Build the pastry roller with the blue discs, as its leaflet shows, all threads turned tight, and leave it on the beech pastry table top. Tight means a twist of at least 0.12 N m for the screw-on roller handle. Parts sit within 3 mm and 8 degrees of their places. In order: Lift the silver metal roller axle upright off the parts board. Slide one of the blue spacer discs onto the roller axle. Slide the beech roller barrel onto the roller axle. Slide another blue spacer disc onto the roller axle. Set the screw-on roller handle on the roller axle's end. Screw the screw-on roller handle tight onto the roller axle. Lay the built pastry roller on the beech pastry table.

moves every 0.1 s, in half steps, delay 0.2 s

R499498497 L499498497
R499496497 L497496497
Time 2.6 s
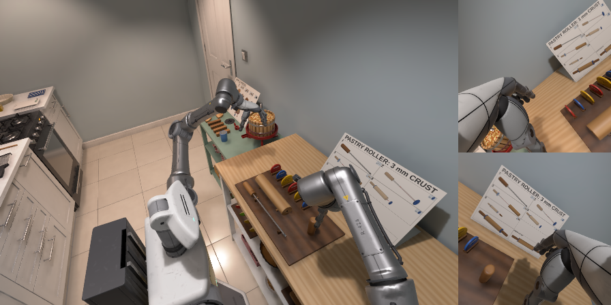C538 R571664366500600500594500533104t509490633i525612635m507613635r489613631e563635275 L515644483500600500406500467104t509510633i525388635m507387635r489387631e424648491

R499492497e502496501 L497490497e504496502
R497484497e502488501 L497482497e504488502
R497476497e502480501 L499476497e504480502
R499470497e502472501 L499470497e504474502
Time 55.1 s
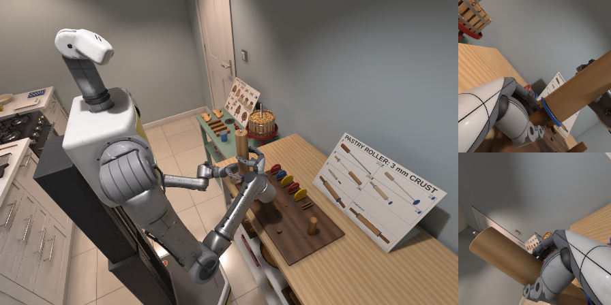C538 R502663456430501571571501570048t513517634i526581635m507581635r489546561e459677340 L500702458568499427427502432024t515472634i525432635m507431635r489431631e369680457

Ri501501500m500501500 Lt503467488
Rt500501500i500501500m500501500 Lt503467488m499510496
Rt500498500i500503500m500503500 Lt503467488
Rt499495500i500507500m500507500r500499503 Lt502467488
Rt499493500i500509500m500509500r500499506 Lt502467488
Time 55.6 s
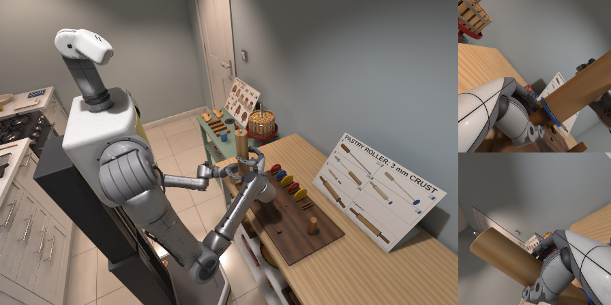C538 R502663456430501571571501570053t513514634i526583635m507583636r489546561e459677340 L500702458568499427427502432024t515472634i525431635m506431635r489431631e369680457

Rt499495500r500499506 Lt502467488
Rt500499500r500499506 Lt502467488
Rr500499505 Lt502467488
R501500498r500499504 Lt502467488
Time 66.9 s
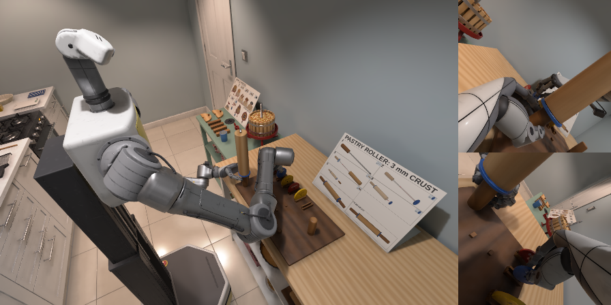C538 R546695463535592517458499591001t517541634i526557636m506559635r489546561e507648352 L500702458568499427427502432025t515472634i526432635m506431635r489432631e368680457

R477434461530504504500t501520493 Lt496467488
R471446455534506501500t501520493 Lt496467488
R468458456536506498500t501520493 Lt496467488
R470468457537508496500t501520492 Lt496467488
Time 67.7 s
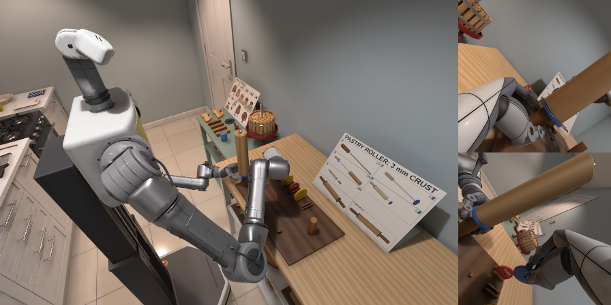C538 R536675449539577551464461585001t517541635i526557636m506559635r489547560e489659323 L500702458568499427427502432024t515472634i526432635m506431635r489432631e369680457

R468480451537510496500t501520492 Lt496467488
R468474448538508499500t501520493 Lt496467488
R468468448537506503500t501520493 Lt496467488
R469458449536502510500t501520493 Lt496467488
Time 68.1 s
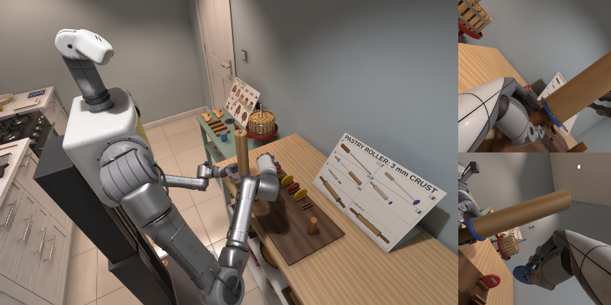C538 R529669439545560566469441575001t517541634i526557636m506559635r489547560e474663309 L500702458568499427427502432024t515472634i526432635m506431635r489432631e369680457

R470450457533496515500t501520492 Lt496467488
R472442469531490518500t501520492 Lt496467488
R473436482526486522500t501520492 Lt496467488
R476432493523482525500t501520492 Lt496467488
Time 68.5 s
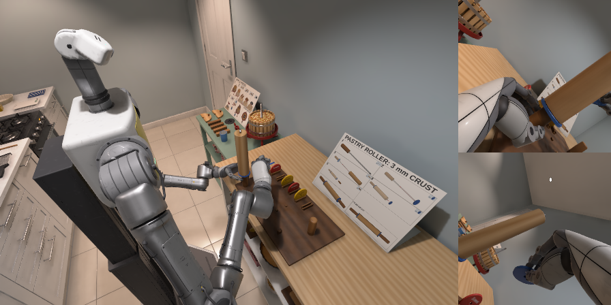C538 R523659430541545580474422557001t517541635i526557636m506559635r489547560e482647293 L500702458568499427427502432024t515472634i526432635m506431635r489432631e369680457

R473428507521480524500t500520492 Lt496467488
R470424515520478521500t500519492 Lt496467488
R471422518522476522500t500519492 Lt496467488
R471422518523476520500t500520493 Lt496467488
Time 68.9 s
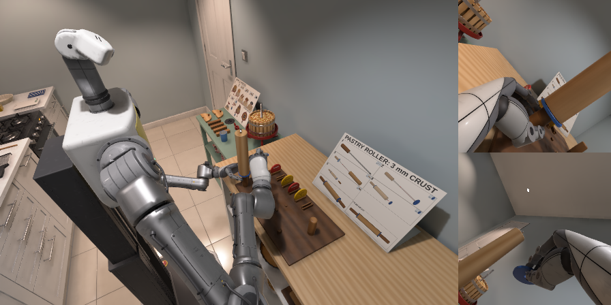C538 R517644430523536590483410540001t517541634i526557636m506559635r489547560e496631290 L500702458568500427427502432024t515472634i526432635m506431635r489432631e369680457

R466424519523478520500t500520493e536476526 Lt496467488
R459430518527484518500t500520493 Lt496467488
R459438515529490517500t500520493 Lt496467488r501505499
R459456515529494514500t500520493 Lt496467488
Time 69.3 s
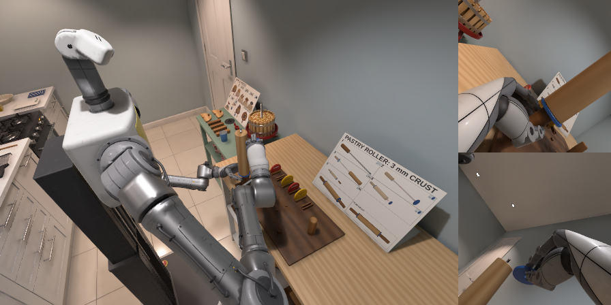C538 R510627434504522597492403522001t517541634i526557636m506559635r489547560e503626295 L500702458568500427427502432024t515472634i526432635m506431635r489432631e369680457

R463474520525498512500t500520493 Lt496467488
R475496531517500507500t500520492 Lt496467488r500506498
R485512542508500502500t500520492 Lt496467488
R491522546t500520492 Lt496467488
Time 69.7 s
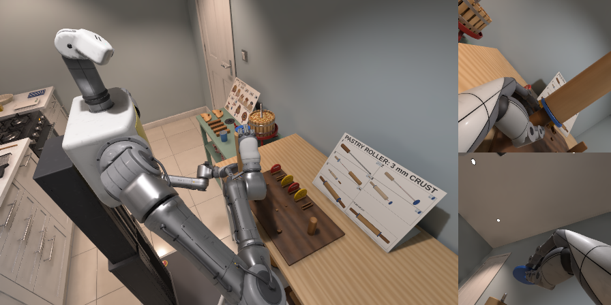C538 R501619438499503600501400503001t517541635i526557636m506559635r489547560e500637302 L500702458568500427427502432024t515472634i526432635m507431635r490431632e369680457

R496526546t500519492 Lt496467488
R498520536500500500500t500519492 Lt496467488
R497512524t500519493e506510525 Lt496467488
R496506511t500520493e505502512 Lt496467488
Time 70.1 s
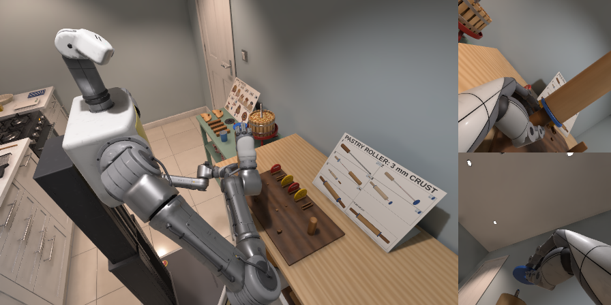C538 R501623447499501600501400501001t517541634i526557636m506559635r489547560e501643311 L500702458568500427427502432024t515472634i526432635m507431635r490432632e369680457

Rt500520493e502500504 Lt496467488
Rt500520493 Lt496467488
Rt500520493 Lt496467488
Rt500520493 Lt496467488
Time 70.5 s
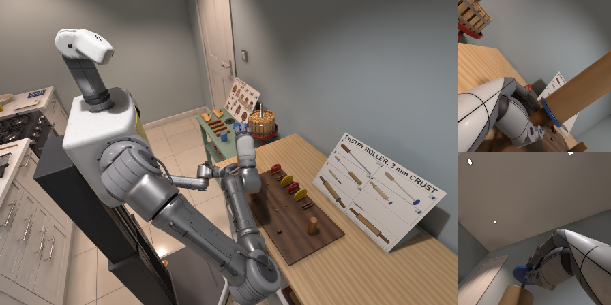C538 R500624449499501600502400501001t517541634i526557636m506559635r489547560e502643312 L500702458568500427427502432024t515472634i526432635m507431635r490432632e369680457

R500502500499500502500t499520493 Lt496467488
R498508499500500504500t499520492 Lt496467488i497518493
R498510499500500504500t499520492 Lt496467488
R498510499t499520492 Lt496467488
R498508499499500502500t499519492 Lt496467488
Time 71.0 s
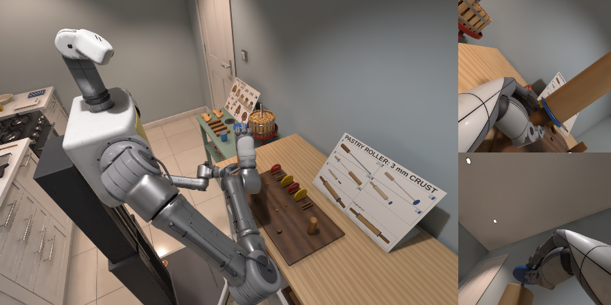C538 R501626449498501600504400501001t517541634i526557636m506559635r489547560e501644312 L500702458568499427427502432024t515472634i526432635m507431635r490432632e369680457

R497508501t499519493 Lt496467488
R497506501t499519493 Lt496467488
R497504501t499520493 Lt496467488
Rt499520493 Lt496467488
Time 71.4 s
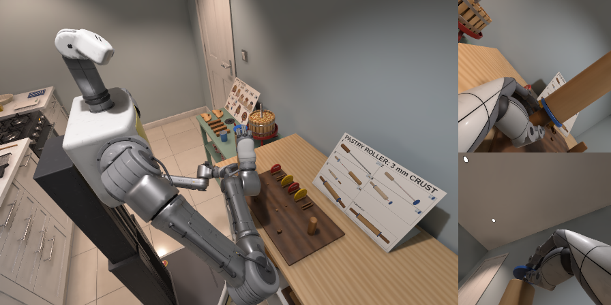C538 R501628449498502600505400502001t517541634i526557636m506559635r489547560e500644312 L500702458568500427427502432024t515472634i526432635m507431635r490432632e369680457

Rt499520493m500493497 Lt496467488
Rt499520493 Lt496467488
Rt499520493 Lt496467488
Rt499520492 Lt496467488
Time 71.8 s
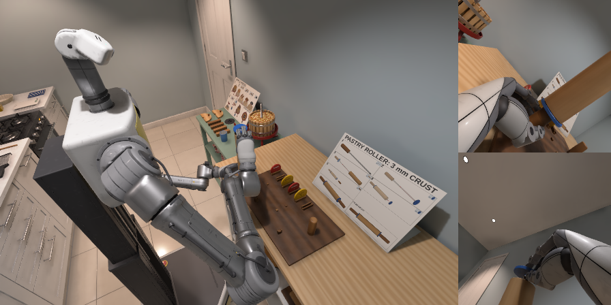C538 R501628449498502600505400502001t517541635i526557636m507559635r489547560e500644312 L500702458568499427427502432024t515472634i526432635m507431635r490432632e369680457

R497496501t499520492 Lt496467488
R497492501t499520492 Lt496467488
R497490501t499520492 Lt496467488
R498488499t499520492 Lt496467488
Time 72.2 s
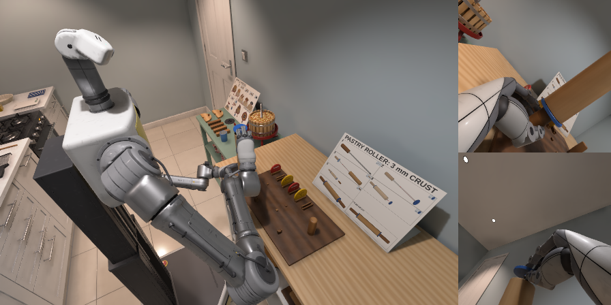C538 R501628449498502600505400502001t517541635i526557636m507559635r489547560e500644312 L500702458568499427427502432024t515472634i526432635m507431635r490432632e369680457

Rt499519492 Lt496467488
Rt499519492 Lt496467488
Rt499519493 Lt496467488
Rt499520493 Lt496467488
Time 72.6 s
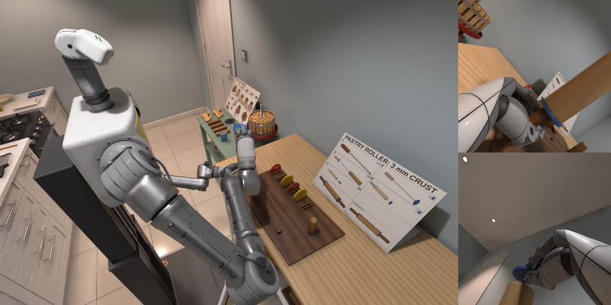C538 R501626449498502600505400502001t517541634i526557636m507559635r489547560e500644312 L500702458568499427427502432024t515472634i526432635m507431635r490432632e369680457

Rt499520493 Lt496467488
R499502502501500503500t499520493 Lt496467488
R499504502500500504500t499520493 Lt496467488
R499506502t499519493m499492496 Lt496467488
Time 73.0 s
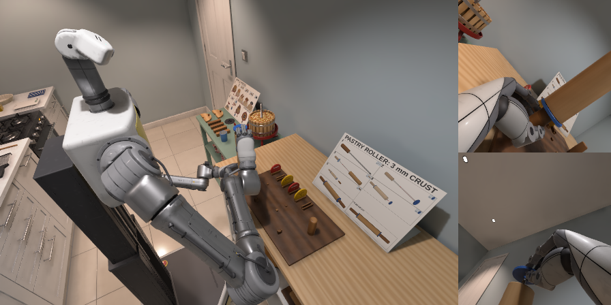C538 R501626449498502600506400502001t517541634i526557636m507559636r489547560e500644312 L500702458568499427427502432024t515472634i526432635m507431635r490432632e369680457

R497506501t499519493 Lt497467488
R497506501t499519493 Lt497467488
R497504501t499520493 Lt497467488
Rt499520493 Lt497467488
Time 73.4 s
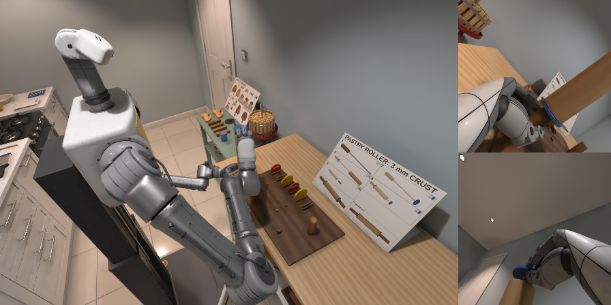C538 R501628449498502600507400502001t517541635i526557636m507559636r489547560e500645312 L500702458568500427427502432024t515472634i526432635m507431635r490432632e369680457

Rt499519493 Lt497467488
Rt499519493 Lt497467488
Rt499519493 Lt497467488
Rt499519493 Lt497467488
R500498500495500501500t499519493 Lt497467488
R499498502490500501500t499515495i498492497m500494497 Lt497467488
R497496501t499505498i499497499m500498499 Lt497467488
